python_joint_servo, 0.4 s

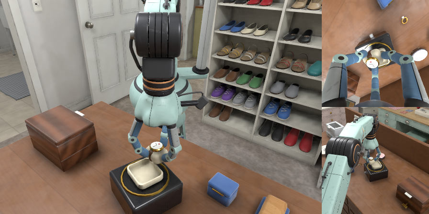R joints 8 42 48 1 81 19, 627 -92 1056, 0 0 -100, 89 -46 1, 39, tips 0 -30 146, 20 12 145, -25 14 146. Torso joints 268. Camera 1023 -135 1401, -86 10 -51, 12 99 0
arm.servo_j([0.146, 0.736, 0.843, 0.018, 1.415, 0.334])
arm.gripper.move(0.039)
arm.move_thumb(0.000, -0.030, 0.146)
arm.move_index(0.020, 0.012, 0.145)
arm.move_middle(-0.025, 0.014, 0.146)
torso.move(0.268)

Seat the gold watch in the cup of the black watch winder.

arm.servo_j([0.190, 0.831, 0.675, 0.019, 1.484, 0.393])
arm.gripper.move(0.024)
arm.move_thumb(0.000, -0.017, 0.141)
arm.move_index(0.015, 0.008, 0.142)
arm.move_middle(-0.013, 0.001, 0.139)
